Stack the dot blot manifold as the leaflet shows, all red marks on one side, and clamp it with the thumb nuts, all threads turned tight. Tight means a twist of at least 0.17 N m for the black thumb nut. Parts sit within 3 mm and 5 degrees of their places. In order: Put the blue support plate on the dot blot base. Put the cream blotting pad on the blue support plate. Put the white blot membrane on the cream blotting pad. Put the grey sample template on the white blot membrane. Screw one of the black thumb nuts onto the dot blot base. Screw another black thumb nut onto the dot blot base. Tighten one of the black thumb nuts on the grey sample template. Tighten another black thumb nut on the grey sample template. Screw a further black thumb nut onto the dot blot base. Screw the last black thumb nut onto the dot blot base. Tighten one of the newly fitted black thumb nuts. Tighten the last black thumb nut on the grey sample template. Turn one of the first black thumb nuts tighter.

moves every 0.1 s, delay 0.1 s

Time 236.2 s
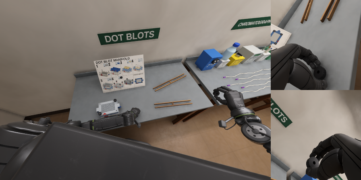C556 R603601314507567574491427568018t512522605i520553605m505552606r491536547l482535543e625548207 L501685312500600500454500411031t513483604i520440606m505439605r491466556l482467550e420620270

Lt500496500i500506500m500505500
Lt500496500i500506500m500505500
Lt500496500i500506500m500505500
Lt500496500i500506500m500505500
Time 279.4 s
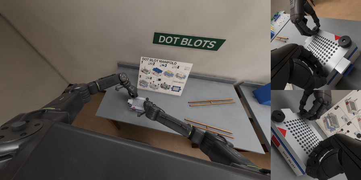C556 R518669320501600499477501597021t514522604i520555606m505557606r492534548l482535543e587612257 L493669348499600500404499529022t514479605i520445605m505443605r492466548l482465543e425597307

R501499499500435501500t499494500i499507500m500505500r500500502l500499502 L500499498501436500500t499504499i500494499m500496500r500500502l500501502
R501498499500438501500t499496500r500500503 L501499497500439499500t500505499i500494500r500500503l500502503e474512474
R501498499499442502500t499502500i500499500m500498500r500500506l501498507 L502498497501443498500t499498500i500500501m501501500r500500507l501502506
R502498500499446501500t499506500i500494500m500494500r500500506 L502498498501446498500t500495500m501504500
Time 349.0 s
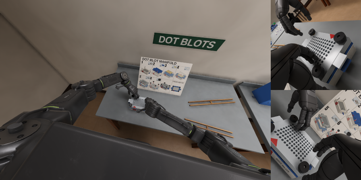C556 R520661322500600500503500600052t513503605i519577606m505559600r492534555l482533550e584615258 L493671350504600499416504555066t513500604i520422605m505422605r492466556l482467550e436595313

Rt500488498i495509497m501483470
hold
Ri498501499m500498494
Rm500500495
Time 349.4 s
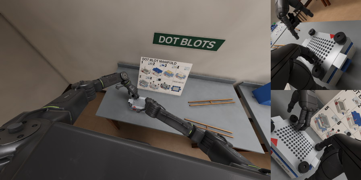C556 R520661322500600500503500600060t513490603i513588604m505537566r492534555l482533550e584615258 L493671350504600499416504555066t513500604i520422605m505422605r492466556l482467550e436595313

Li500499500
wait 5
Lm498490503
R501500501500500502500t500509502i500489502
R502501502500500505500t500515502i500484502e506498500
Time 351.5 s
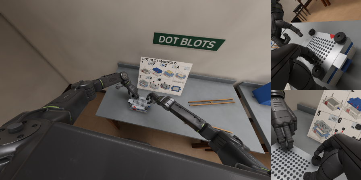C556 R524663338443582501503500600027t513512605i513566605m505537562r492534555l482533550e594608258 L493670350504600499416504555066t513500604i520422605m505422605r492466556l482467550e436595313

R506503512501501514500
R504503508500500510500
R503502505500500507500 Li500499500
hold
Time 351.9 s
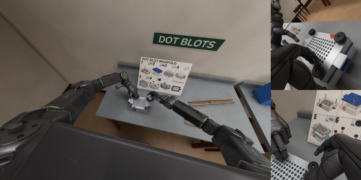C556 R525664343431572503504500600027t513512605i513566605m505537562r492534555l482533550e596604263 L493670350504600499416504555066t513500604i520422605m505422605r492466556l482467550e436595313

Lm498490503
hold
Li500501500
hold
R500502500t500504500i500496500
R500506501t500506500i500494500
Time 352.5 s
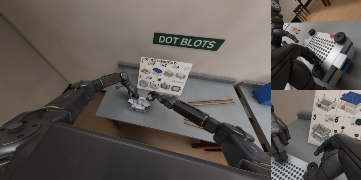C556 R526664343429571503504500600027t513512605i513566605m505537562r492534555l482533550e596604263 L493670350504600499416504555066t513500604i520421605m505422605r492466556l482467550e436595313

R500510501t500501500i500499500
R500513501t500504499i500496499
R500513500t501510498i501490498m500500498r500500498l500500499
R500511501t500503500i500496500m500500501r500501500l500499500
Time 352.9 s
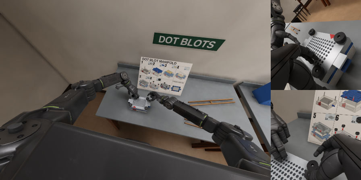C556 R525667343429570503504500600019t513517604i513562605m505537562r492534555l482533550e594604265 L493670350504600499416504555066t513500604i520422605m505422605r492466556l482467550e436595313

R501509501t500503501i500498501m500500501r500500501
Rt499501501i499504501r500500501
Rt500503500
Rt500505500
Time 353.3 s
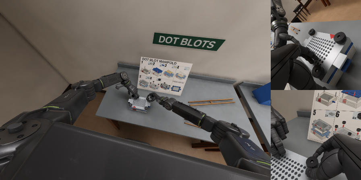C556 R525670343429571503504500600014t513522605i513559605m505537562r492534556l482532550e594604266 L493670350504600499416504555066t513500604i520422605m505422605r492466556l482467550e436595313

Rt500504499i500495499
Rt501513497i502486497m500500498r500500498l500501499 Li500499500
Rt502521492i503478493m500500497l501500498
Rt502523491i503480493r500500497
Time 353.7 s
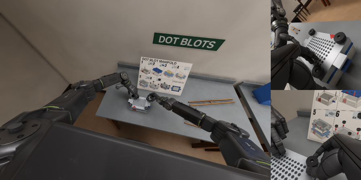C556 R525670343429571503504500600009t513524604i513555604m505537560r492534554l482533549e594604266 L493670350504600499416504555066t513500604i520421605m505422605r492466556l482467550e436595313

Rt502523491i503480493m500500497l501500498 Li500501500
Rr500500498l501500498 Li500501500
Rm500500497r500500498
Rr500500498l500500498
R498500500500502500500
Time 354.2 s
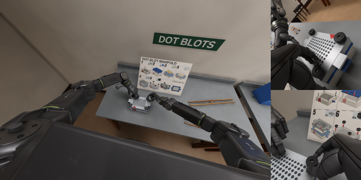C556 R525670343429571503504500600009t513525604i513555605m505537557r492533551l483533546e594604266 L493670350504600499416504555066t513500604i520422605m505422605r492466556l482467550e436595313

R497499500500509500500m500500498r500500498l500500498
R498499499500516500500
R500500499501521500500 Lm498489503
R500501499501523500500t505522492i503479492m500500498r500501498l500501499
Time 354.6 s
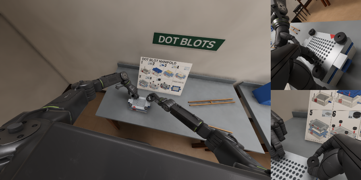C556 R524669343430571512518500598008t510526604i513555605m505537555r492533549l482533544e586615253 L493670350504600499416504555065t513500604i520422605m506423605r492466556l482467550e435595313

R500501500501524500500
R500501500500524500500
R500501499500524500500
R500501499500523500500t507522492m500501499r499501499l500501499
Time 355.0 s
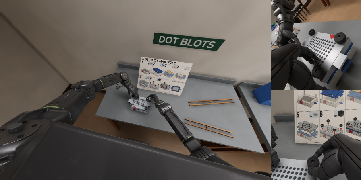C556 R525669343436571530543500590008t510525604i512555605m505537553r492534548l482534544e569625240 L493670350504600499416504555066t513500604i520422605m505422605r492466556l482467550e436595313

R500502499500523500500
R500501499500523500500e441506481
R500501499500523500500e444501486
R500501500500521500500e454499491
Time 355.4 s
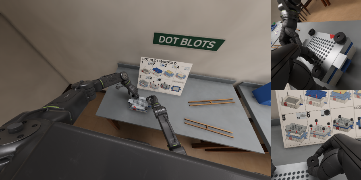C556 R525669342446570546565500576008t510525604i512555605m505538553r491535547l482535543e551628232 L494670350504600499416504555066t513500604i520422605m505422605r492466556l482467550e436595313

R501501500500514500500 Lm499489502
hold
hold
Rt508522492i504480492r500501500
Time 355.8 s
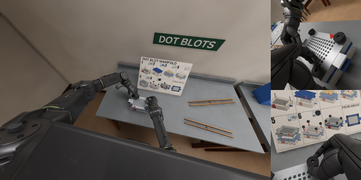C556 R525669342452570552573500568009t511525604i513555605m505538553r491535547l482535543e544627231 L494670350504600499416504554067t513500604i520421605m505421604r492466556l482467550e436595313

L501515498m499490503
hold
hold
R501500502500498500500t504514496i500487496
R502501502500497500500t500502499i499498499e514501503
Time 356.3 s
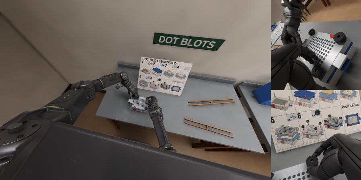C556 R525669342451571552573500568009t512525604i515555605m505538553r491536547l482535543e544627231 L494670350504600499416504555066t513500604i520422605m505422604r492466556l482467550e437595313

R502501502500497500500t500499500i500501500
R502501502500497500500t500498500i501501500 Lm499490503
R501501503500494500500t501498500i501502500e521501505
R501501503500489500500i500503500 Li499500500
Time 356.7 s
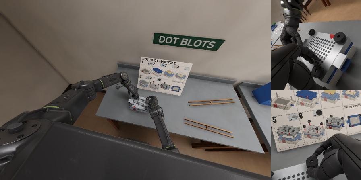C556 R525669343449571549570500572013t511523604i515557605m505538553r491536547l482535543e549628232 L494670350504600499416504555066t513500604i520422605m505422605r492466556l482467550e437595313

R503501503500484500500t501493500i499505500m500499503r500500501l500500501
R504501503500481500500t501494500i499503500m500500505r500497503l500499502 Lm500490503
R503501503500479500500i499502500m500500505r500498505l500498505
R503501502500478500500i499501500m500500505r500499503
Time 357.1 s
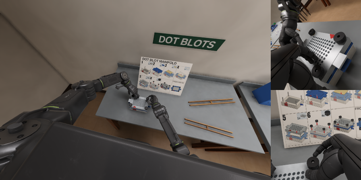C556 R525669343441571539554499584020t512517604i514561605m505537557r492534550l482534545e564626237 L493670350504600499416504555066t513500604i519421605m505422604r492466556l482467550e436595313

R502500502499477501500i499501500m500500504r500500502 Lm499490503
R502500503499477501500m500499504r500500502
R502500503499477501500l501500501
R503501503500477500500t500502500i499498500r500500503l501500502
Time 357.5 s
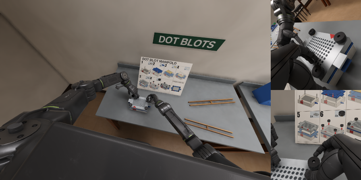C556 R524669343432571522530500595021t512516604i513562605m505536562r492534553l482533548e581619248 L493670350504600499416504555066t513500604i519421605m506422604r492466556l482467550e436595313

R502501502500477500500t500504500i499496500 Li500500501
R504501503499479500500i500495500r500500502
R506501503499486500500t500504500i500495500l500500501 Li501500500
Ri500495500
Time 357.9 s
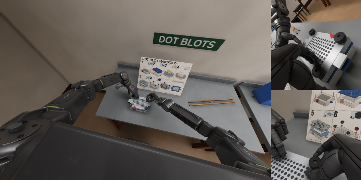C556 R524669343429571505507500600014t512520604i513558605m505536562r492533555l482533550e593605264 L493670350504600498416504555066t513500604i520421606m506422605r492466556l482467550e436595313

Rt500503500i500495500
R500499500t500498500i500495500 Lm498491503
R498499499500505500500t500499500i500498500
R498500499500512500500t501508498i502490497m500500499r500500499l500500499
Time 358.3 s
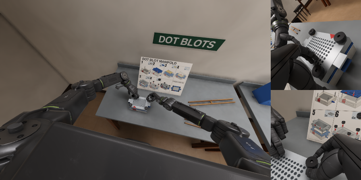C556 R525669343429571504506500600013t512520604i512555606m505536562r492534555l482533550e593604265 L493670350504600499416504555066t513500604i520421605m506422605r492466556l482467550e436595313

R500501498500517500500t502519495i503482493m500500498r500500498l501500498
R502501498500520500500t503525492i505476489m500500497r500500497
R502501498500521500500t502523492l501500498
R503501498500521500500t503523492i505475489m500500497r500500498l501500498 Lm498491503
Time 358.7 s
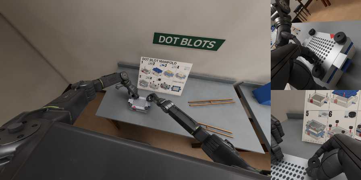C556 R524669343432571518526500597008t512524604i513553605m505536559r492533553l483533548e583618250 L493670350504600498416504555066t513500604i520421605m506422605r492466556l482467550e436595313

R504501498500521500500r500500498
R504501498500521500500i505476490m500500497r500500498l500500498 Li499501500
R504501497500521500500r500500498l500500498 Lm498491503
R504502497500521500500
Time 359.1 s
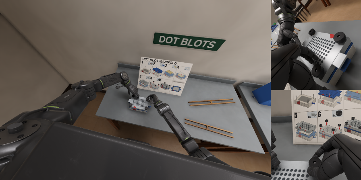C556 R524669343437570533547500588007t511525603i513553605m506537556r492533551l483533546e568625239 L494670350504600498416504555067t513500604i520421605m505421605r492466556l482467550e437595313

R504502497500522499500m500500498r500500498l500500498 Lm498492503
R504502497500521499500e448505482
R504502497499515499500
Rt506521493m500501498r500501499l500501499
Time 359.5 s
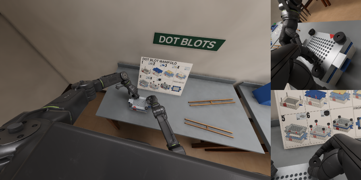C556 R525669343446570546565500576007t511525603i513553605m506537554r492533549l482533544e553628233 L494670350504600498416505555067t513500604i520421605m505421604r492466556l482467550e437595313

Li500501500
R506502497500502500500
hold
Rr500501499l500501499 Lm498493504
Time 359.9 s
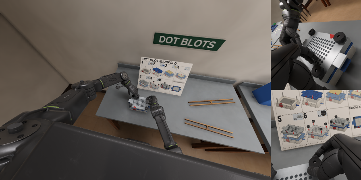C556 R525669343447570548567500575008t512525604i513553606m506538553r492534548l482534543e551628233 L494670350504600498416504555066t513500604i520421605m505421604r492466556l482467550e437595312

Rt504516495i503482493l500501500
R506502497499499500500t501505499i501494498
R507502497499498500500t500499500i500501500r500499501l500499501
R507502497499498500500t500499500i500501500l500499500
R506502498499498500500t499498500i499501500
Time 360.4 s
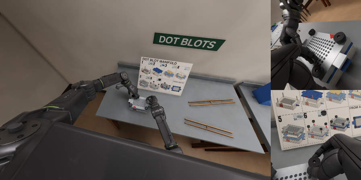C556 R525669343446571546565500576011t512523604i513555606m506538553r492534548l482534544e553628233 L494670350504600498416504555066t513500604i520422605m505422605r492466556l482467550e437595313

R503501500499495500500t499499499i500500499 L500515498
R502501502500491500500t499496499i500505499m500500501r500500501l500500501 Li500499500m498491503
R502501503500487500500t500492500i500509499m500499505r500500503
R503501503500483500500t501494501m500500505r500499503l501499504 Lm499490503
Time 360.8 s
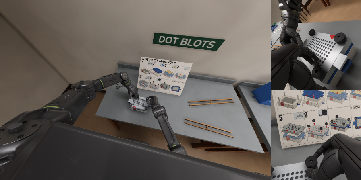C556 R525669343444571542560500580016t511520603i513559605m506537553r492534549l481534544e559627235 L494670350504600499416504555065t513500604i520422605m505423605r492466556l482467550e436595313

R503501503500481500500t501497501i500503500m500500505r500500505
R503501503500480501500m500500505
R502500503499480501500
R502500503499480501500l500500501 Lm499490503
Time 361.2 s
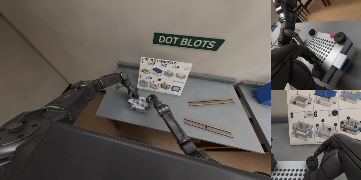C556 R525669343436571530541499591023t512515604i513564605m506537560r492533554l482533547e575623243 L493670350504600499416504555066t513500604i520421605m505422605r492466556l482467550e436595313

R502500503499480500500r500500501l500500501
R502501503500480500500m500500501l500500502
R502501503500480500500
R503501503500481500500
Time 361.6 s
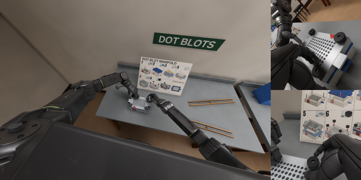C556 R525669343431571514519500598022t512515604i513563605m506537562r492534555l482532549e588613256 L493670350504600499416504555066t513500604i520421605m505422605r492466556l482467550e436595313

R505501502499487500500l500500501
Lm498490503
R503500501
hold
